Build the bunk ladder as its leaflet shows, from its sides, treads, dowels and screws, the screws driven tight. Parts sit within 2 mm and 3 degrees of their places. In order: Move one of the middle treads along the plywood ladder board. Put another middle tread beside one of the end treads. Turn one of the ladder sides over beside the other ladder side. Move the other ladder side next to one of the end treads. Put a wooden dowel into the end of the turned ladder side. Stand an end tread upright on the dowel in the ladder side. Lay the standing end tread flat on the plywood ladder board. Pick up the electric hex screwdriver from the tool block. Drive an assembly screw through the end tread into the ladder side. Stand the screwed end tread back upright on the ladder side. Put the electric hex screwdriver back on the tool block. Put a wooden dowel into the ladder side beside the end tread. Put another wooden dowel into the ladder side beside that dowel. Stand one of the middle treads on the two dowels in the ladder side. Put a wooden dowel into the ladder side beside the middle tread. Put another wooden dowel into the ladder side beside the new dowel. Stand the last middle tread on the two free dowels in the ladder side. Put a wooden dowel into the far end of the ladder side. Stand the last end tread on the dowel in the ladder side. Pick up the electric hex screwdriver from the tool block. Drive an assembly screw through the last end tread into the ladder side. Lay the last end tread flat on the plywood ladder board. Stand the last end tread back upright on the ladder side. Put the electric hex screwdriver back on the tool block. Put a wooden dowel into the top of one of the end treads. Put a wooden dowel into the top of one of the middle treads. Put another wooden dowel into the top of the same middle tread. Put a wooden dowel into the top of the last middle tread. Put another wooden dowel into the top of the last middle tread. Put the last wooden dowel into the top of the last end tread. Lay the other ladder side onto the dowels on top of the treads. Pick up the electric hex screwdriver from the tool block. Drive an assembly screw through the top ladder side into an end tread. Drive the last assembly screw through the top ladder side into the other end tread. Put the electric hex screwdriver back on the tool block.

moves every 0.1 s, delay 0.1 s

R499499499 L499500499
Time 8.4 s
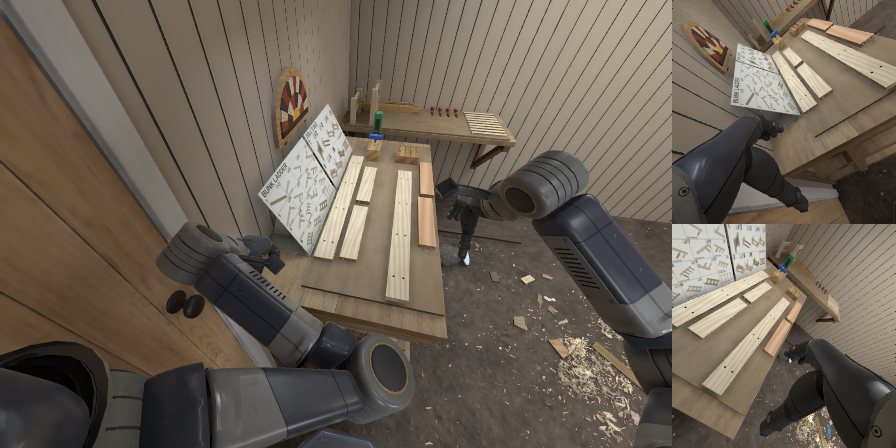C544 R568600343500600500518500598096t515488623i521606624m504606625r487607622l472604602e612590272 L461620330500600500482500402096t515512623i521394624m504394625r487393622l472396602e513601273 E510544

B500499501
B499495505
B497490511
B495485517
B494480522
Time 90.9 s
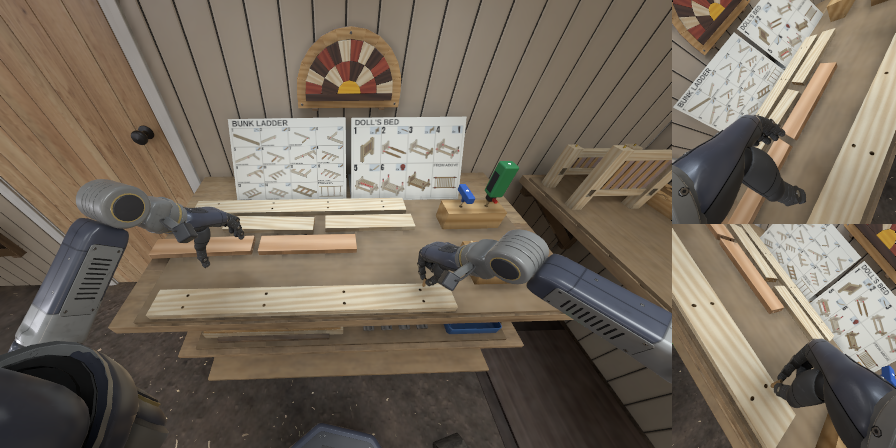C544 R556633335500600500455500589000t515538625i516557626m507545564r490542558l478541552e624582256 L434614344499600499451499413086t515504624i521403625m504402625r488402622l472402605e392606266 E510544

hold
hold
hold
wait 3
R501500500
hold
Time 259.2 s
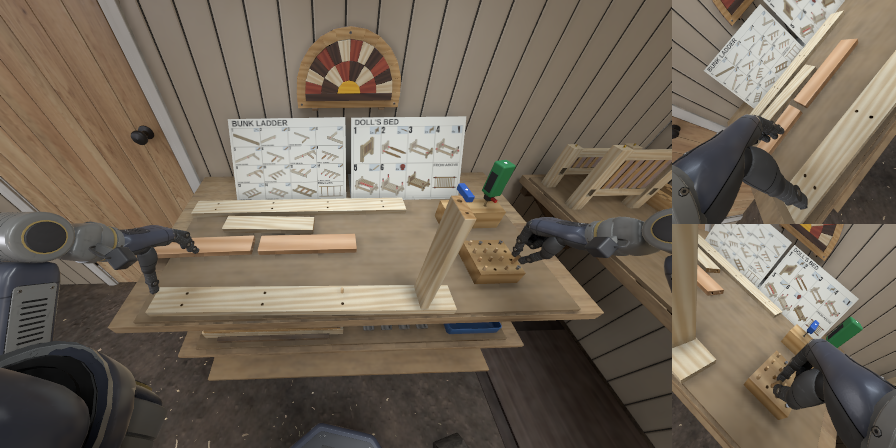C544 R604614335484598509471487595000t515536625i516555626m506544567r490542560l479540554e619604236 L412613330499600500468500405096t515509624i521397625m504398626r488397621l472398603e394613249 E510544

R465504459502505508500i502491497m500500499r500500499e479531464
R464508460501504508500t501509497l500501499e474530467
R463510462500502507500i501490497m500500498r500501498e471528470
R462511464500500505500l500501499e468526473
R460511466499497503500l500500499e468523478
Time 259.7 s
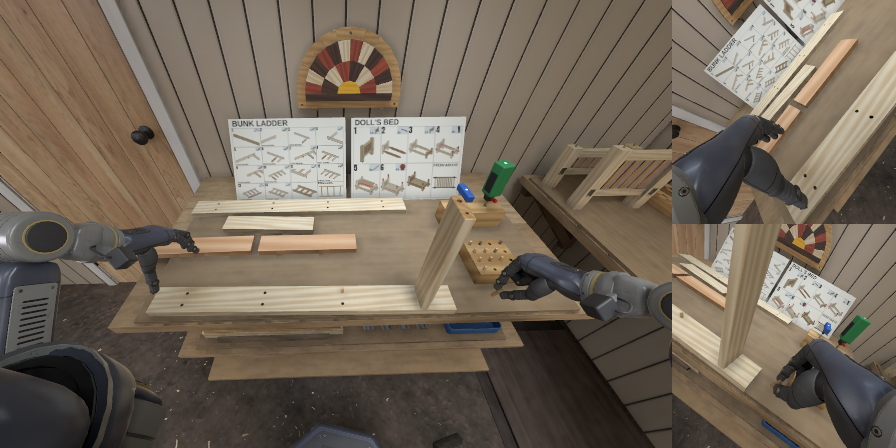C544 R582618312471595513481480596000t515537624i516555626m506544565r490542558l478541553e604620218 L412613330499600500468500405096t515509624i521397625m504398626r488397621l472398603e394613249 E510544

R458509469499494502500e470519483
R456508473499491500500e475515489
R454506476499488499500e481511494
R452505481499487498500e490507501
R450503486500486496500
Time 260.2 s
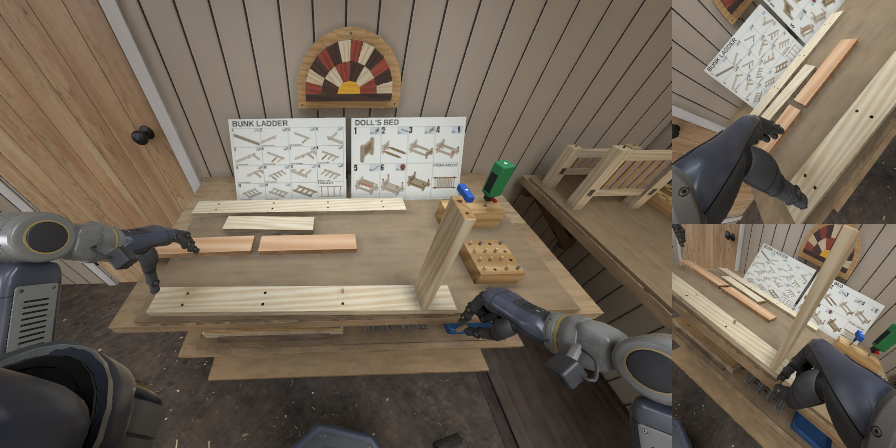C544 R561622299469595508467481593000t515537624i516555626m506544565r490542558l478541552e592628213 L412614330500600500468500405096t515509624i521397625m504398626r488397621l472398603e394613249 E510544

R448502492500486495500t501507498i501492497
R447502499499488495500t501506499i501493498l501500501
R450502506499490494500m500500501r500499501e520494552
R455503513499493494500m500500502r500499502l501500502e518489561
R458503518500496494500e508489565
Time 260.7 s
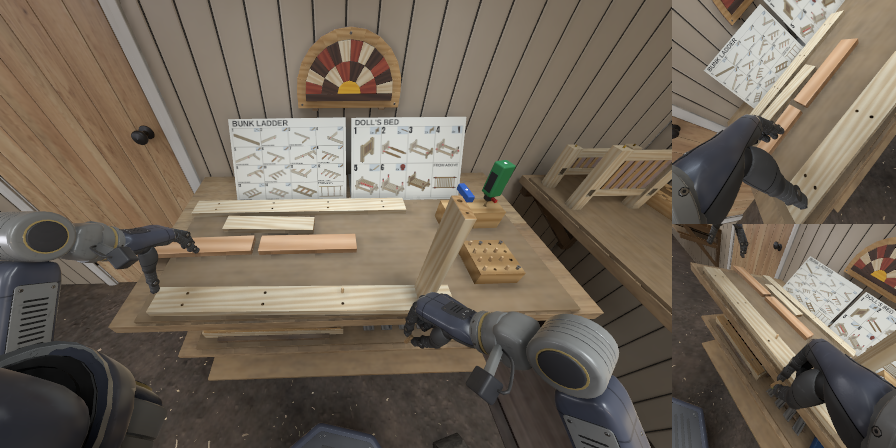C544 R531624300480598500445489583000t515537625i516555627m506544566r490542559l479541553e599625235 L412613330499600500468500405096t515509624i521397625m504398626r488397621l472398603e394613249 E510544

R460505522500499493500t501507498e496489567
R461507527500502493500t501508497i501491497e488487567
R464509534500505492500t502509497m500500499r500500499l500500499
R467511538500507492500i502490496r500501498
R473512535500508493500m500500498l500500498
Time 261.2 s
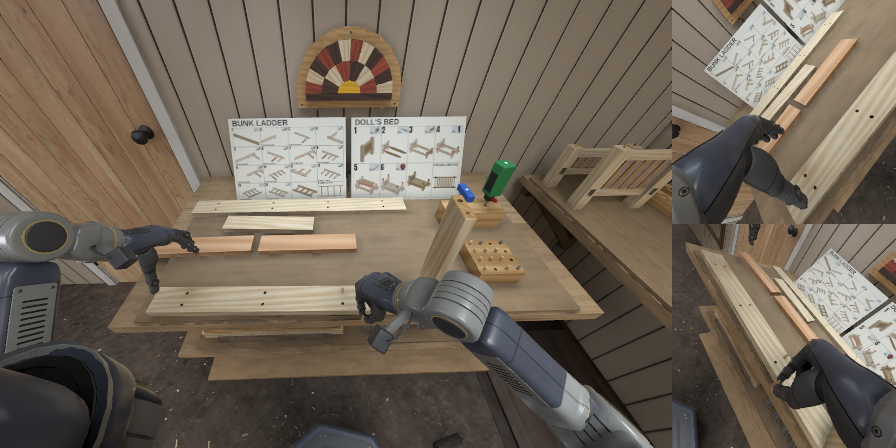C544 R513627314493600499447497585000t515537625i516555626m506544567r490542559l479541554e592617270 L412613330499600500468500405096t515509624i521397625m504398626r488397621l472398603e394613249 E510544

R480513529501508495500
R490511517501505497500i501491497
R497508507
R501505501t501508498i501492498
Rt500506499i501493498l500500501
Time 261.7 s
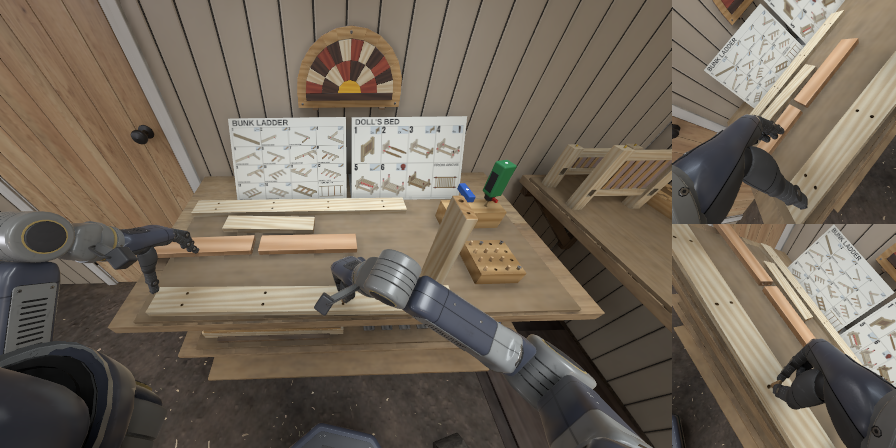C544 R506633325500600500455500589000t516537625i516555626m506544565r490542558l479541552e585616278 L413613330500600500468500405096t515509624i521397625m504398626r488397621l472398603e394613249 E510544

Rm500500502r500499501
Rr500499502l500500502
Rm500500502
hold
hold
